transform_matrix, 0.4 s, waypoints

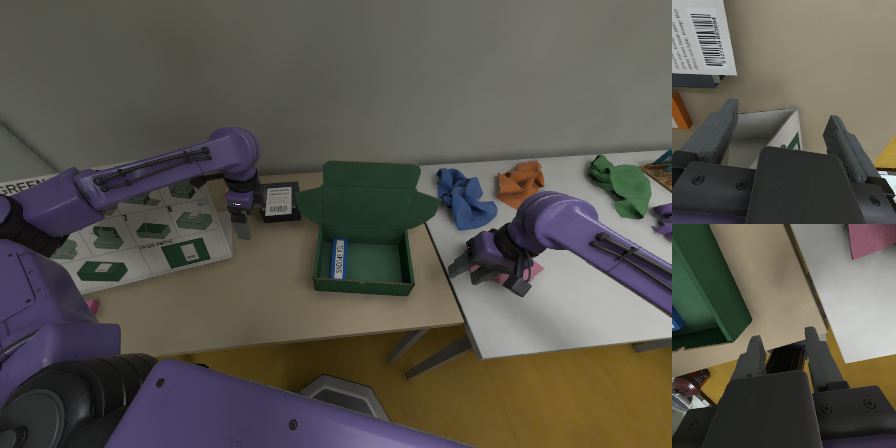R 433 -204 125, -1 24 -97, 3 -97 -24, 44. L 461 323 138, -3 15 -99, -98 -19 0, 94. Base. Head 13 52. Camera 128 17 616, 60 14 -79, 23 -97 0
right matrix: 0.999 0.034 -0.012 0.433 0.036 -0.971 0.238 -0.204 -0.003 -0.238 -0.971 0.125; gripper: 0.044
left matrix: 0.185 -0.982 -0.032 0.461 -0.971 -0.188 0.146 0.323 -0.150 0.004 -0.989 0.138; gripper: 0.094
base: 0.000 0.000 0.000
head: 0.233 0.900

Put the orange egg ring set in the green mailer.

right matrix: 0.999 0.036 -0.005 0.430 0.037 -0.971 0.238 -0.204 0.004 -0.238 -0.971 0.126
left matrix: 0.186 -0.982 -0.029 0.457 -0.971 -0.188 0.146 0.324 -0.149 0.001 -0.989 0.140
base: 0.035 -0.001 -0.066
